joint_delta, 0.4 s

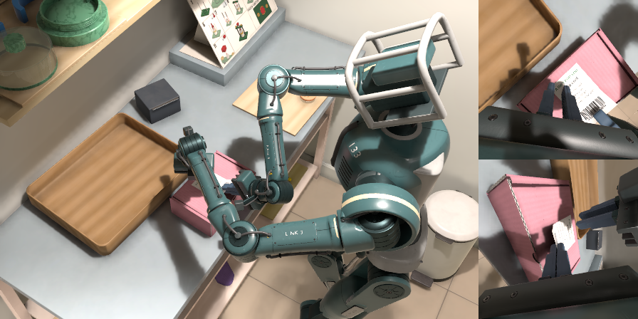R joints 92 -7 -120 102 48 -101 50, 444 9 952, 75 -33 -57, 53 -22 82, 0. L joints 72 14 -72 73 76 -82 -24, 542 -7 965, 6 -27 -96, -98 -19 -1, 14. Torso joints 446. Base. Camera 228 968 2290, 12 -62 -77, -98 -20 1

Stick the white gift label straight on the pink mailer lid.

R497499498498498502501500 L487483491513483510530500 B500500500
